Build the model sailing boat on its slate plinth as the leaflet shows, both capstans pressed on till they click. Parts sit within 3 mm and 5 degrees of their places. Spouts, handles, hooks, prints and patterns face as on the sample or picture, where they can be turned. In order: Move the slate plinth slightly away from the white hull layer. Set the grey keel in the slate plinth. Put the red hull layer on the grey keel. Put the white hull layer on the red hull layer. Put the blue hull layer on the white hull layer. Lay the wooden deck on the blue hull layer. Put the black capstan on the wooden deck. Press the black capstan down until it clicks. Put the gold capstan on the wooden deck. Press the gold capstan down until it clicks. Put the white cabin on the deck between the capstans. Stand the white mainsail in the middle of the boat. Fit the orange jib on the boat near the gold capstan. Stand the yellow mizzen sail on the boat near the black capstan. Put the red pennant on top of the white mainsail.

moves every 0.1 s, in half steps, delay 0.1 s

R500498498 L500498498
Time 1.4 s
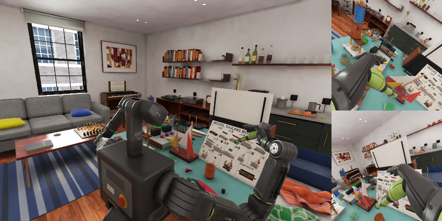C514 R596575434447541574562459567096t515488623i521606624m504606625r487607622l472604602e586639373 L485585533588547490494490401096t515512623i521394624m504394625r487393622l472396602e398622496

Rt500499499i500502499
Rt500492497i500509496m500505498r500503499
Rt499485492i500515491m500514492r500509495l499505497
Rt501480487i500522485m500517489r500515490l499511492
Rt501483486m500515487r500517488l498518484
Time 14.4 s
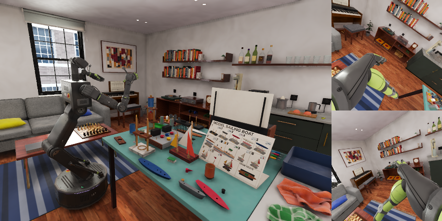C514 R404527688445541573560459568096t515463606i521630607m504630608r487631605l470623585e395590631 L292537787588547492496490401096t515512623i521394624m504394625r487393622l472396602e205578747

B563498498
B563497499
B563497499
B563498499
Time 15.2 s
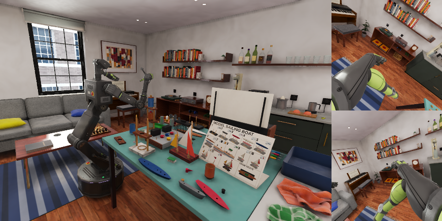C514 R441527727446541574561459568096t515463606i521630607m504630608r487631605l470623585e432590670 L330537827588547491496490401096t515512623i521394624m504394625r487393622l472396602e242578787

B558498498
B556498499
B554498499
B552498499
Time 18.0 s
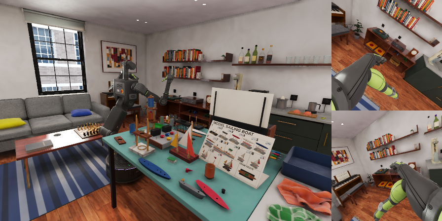C514 R501531781449545573561460568096t515471613i521621615m504622616r487622612l471615594e488592724 L387537886588547490494490401096t515512623i521394624m504394625r487393622l472396602e301579848

R547566440478504487500t500505503i500495503m500495503r500496503
R549566440478506487500t500504502e499506401
R550566442478506487500t500499500i500496502m500497501e495504402
R549566440478506487500t500494496i500500501m500499500
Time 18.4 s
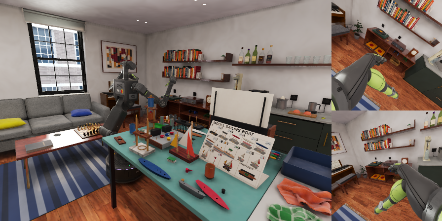C514 R512546768456559567561465571096t515479618i521614619m504615620r487615617l472612597e488594709 L387537886588547490494490401096t515512623i521394624m504394625r487393622l472396602e301579848

R548566442478506487500t500499500i500501500e490500423
R550566442478506487500t500508503i500497501m500498501e489494417
R550566442478506487500t500502501i500500499m500501500e487492431
R549566440478506487500t500503501i500498500m500501500
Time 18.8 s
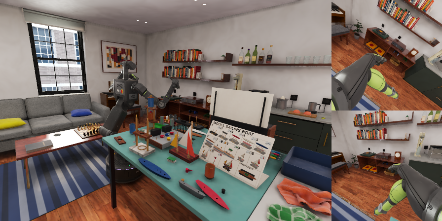C514 R524561754465573558561471574096t515478618i521613620m504613621r487615617l472612597e486594693 L387537886588547490494490401096t515512623i521394624m504394625r487393622l472396602e301579848

R548566442478506487500t500506501i500497501m500498500
R550570442478504487500t500499499i500502499m500501500
R550568442478504487500t500498499i500503499m500501500
R548566442478506487500
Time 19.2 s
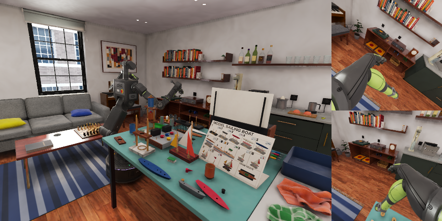C514 R536576740474585547561477576096t515484620i521610621m504613621r487615617l472612597e483594684 L387537886588547490494490401096t515512623i521394624m504394625r487393622l472396602e301579848

R548568442477506485500i500501500
R547568440477506485500
R548568442478506487500
R548568442478506487500
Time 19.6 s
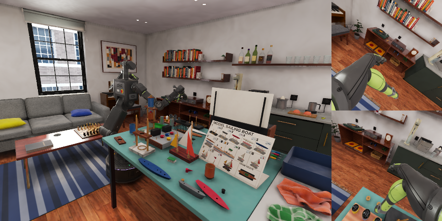C514 R548592726484593533563483576096t515480618i521614619m504615621r487615617l472612597e481594678 L387537886588547490494490401096t515512623i521394624m504394625r487393622l472396602e301579848

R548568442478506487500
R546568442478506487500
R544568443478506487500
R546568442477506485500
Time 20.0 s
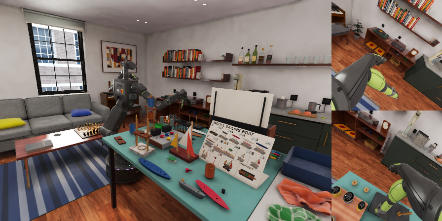C514 R560607713494598518565490576096t515480618i521614620m504615621r487615617l472612597e479593675 L387537886588547490494490401096t515512623i521394624m504394625r487393622l472396602e301579848

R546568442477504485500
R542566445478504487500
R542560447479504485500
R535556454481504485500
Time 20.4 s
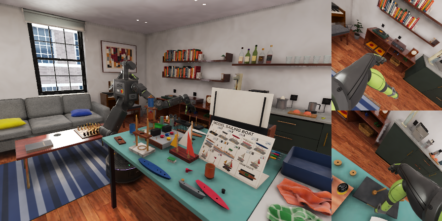C514 R572622699503600502567497574096t515480618i521614620m504615621r487615617l472612597e480591674 L387537886588547490494490401096t515512623i521394624m504394625r487393622l472396602e301579848

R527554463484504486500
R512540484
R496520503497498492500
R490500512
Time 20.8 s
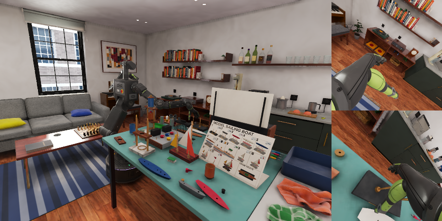C514 R580636689509599491569500572096t515480618i521614620m504615621r487615617l472612597e482590677 L387537886588547490494490401096t515512623i521394624m504394625r487393622l472396602e301579848

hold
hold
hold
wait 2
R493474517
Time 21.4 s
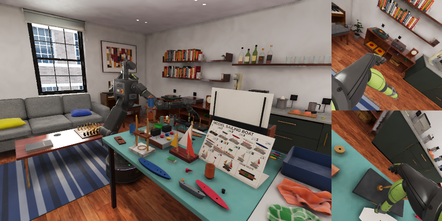C514 R580639689510599491569500572096t515480618i521614620m504615621r487615617l472612597e482591677 L387537886588547490494490401096t515512623i521394624m504394625r487393622l472396602e301579848

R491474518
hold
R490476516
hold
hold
